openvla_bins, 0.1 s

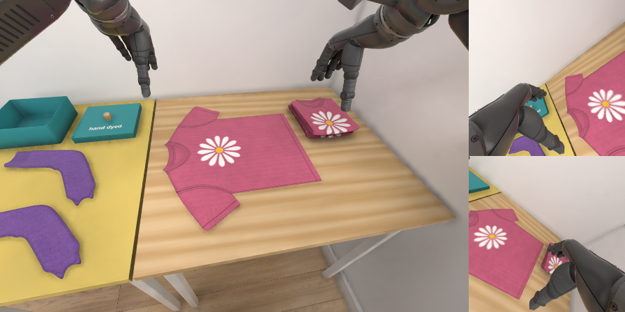R 193 -136 412, -3 68 73, -18 -72 67, 96, tips 15 -12 123, 21 106 124, 4 106 125, -13 107 122, -28 104 102. L -179 -166 426, -3 68 73, 18 72 -67, 96, tips 15 12 123, 21 -106 124, 4 -106 125, -13 -107 122, -28 -104 102. Base. Camera 477, 3 -68 -73

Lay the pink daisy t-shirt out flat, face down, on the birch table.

126 128 127 128 128 128 255 128 128 128 128 128 128 128 128 128 128 128 128 128 128 128 126 128 128 128 128 128 255 128 128 128 128 128 128 128 128 128 128 128 128 128 128 128 128 139 128
